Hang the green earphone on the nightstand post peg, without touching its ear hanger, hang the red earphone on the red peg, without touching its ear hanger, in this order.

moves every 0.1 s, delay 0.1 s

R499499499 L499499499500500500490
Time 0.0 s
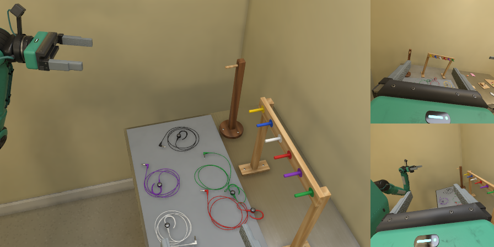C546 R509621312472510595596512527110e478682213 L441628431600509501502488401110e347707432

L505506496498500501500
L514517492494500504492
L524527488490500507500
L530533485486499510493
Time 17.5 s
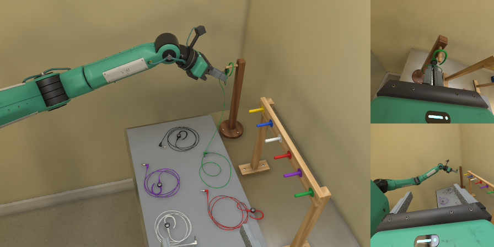C546 R509621312472510595596512527110e478682213 L534679476583555510525479406004e400675449

L501501500
hold
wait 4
L499498498
hold
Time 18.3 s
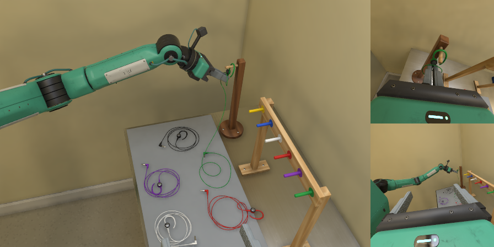C546 R509621312472510595596512527110e478682213 L534680476583555510525479406004e401675448

hold
hold
L499498499501500500510
L499498499501500500508
hold
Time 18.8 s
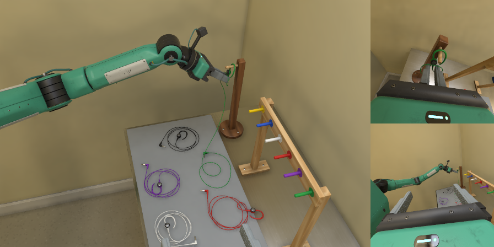C546 R509621312472510595596512527110e478682213 L534680476583555511525480405014e401675448

hold
hold
hold
hold
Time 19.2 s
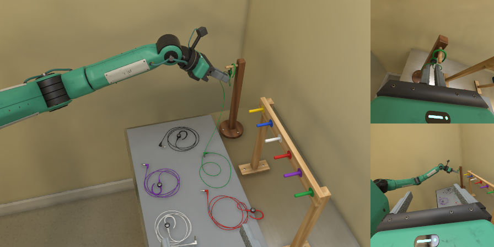C546 R509621312472510595596512527110e478682213 L534680476583555511526480405012e401675448

hold
hold
hold
hold
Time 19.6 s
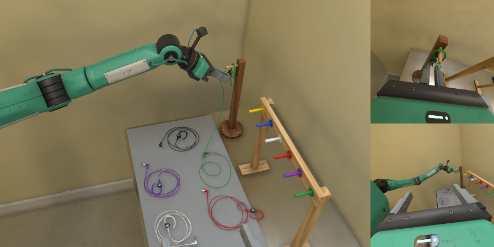C546 R509621312472510595596512527110e478682213 L534680476583555511526480405012e401675448

hold
hold
hold
L488499496
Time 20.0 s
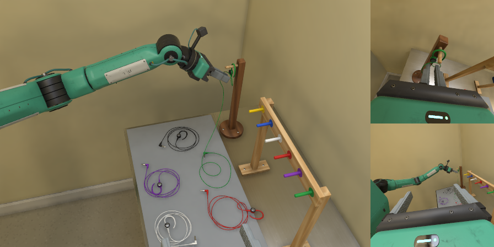C546 R509621312472510595596512527110e478682213 L534680476583555511526480405012e401675448

L477499493
L465499489
L459499483500501501500
L459501474500502504500e467502509
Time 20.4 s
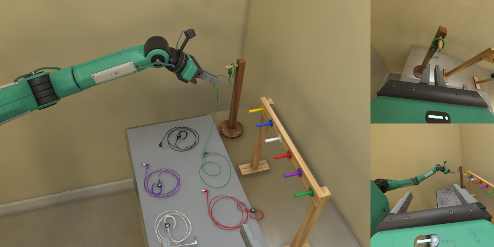C546 R509621312472510595596512527110e478682213 L523680472583555511526480405012e392676452

L463502465501502507500
L469505458502502510500
L474507454502503511500
L480511452502504512500
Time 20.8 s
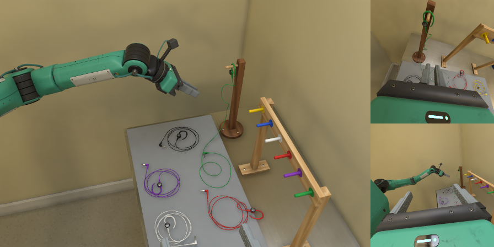C546 R509621312472510595596512527110e478682213 L509682456576564510525485404012e378676455

L484513451502504513500
L489515450502505514500
L493517450501505514500
L497519450501505515500
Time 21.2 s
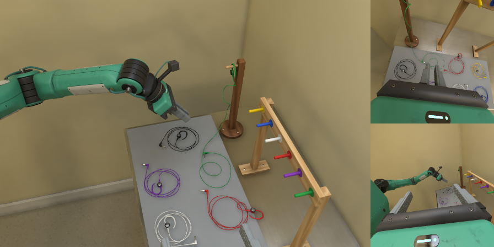C546 R509621312472511595596512527110e478682213 L503688435563577507521492402012e382677454

L500520451502505515500
L503522453502506515500
L506525455501506514500
L510527458500506514500
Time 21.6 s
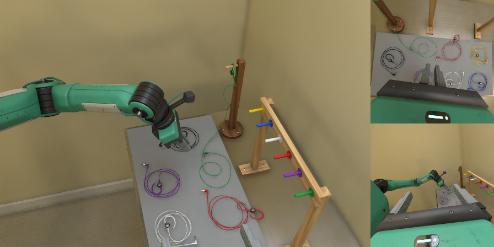C546 R509621312472510595596512527110e478682213 L504698415545589505514499401012e397681448

L513528461500506514500
L517529464500505513500
L520531468500505512500
L524532473500505511500
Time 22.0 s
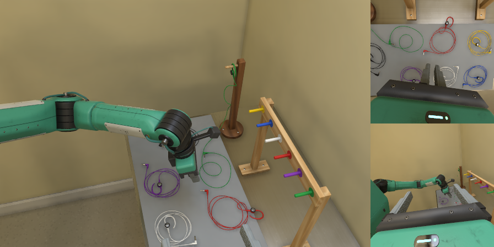C546 R509621311472510595596512527110e478682213 L511712399526597502506500400012e414684436

L527531478500505510500
L530531484500504509500
L533529491500504507500
L533525497499503505500
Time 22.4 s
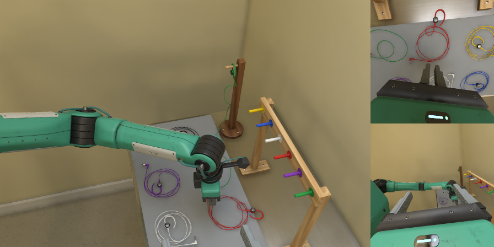C546 R509621311472510595596512527110e478682213 L525726390510600500499500400012e429684422

L530520502499502503500
L526514504500501501500
L521508505
L512503504
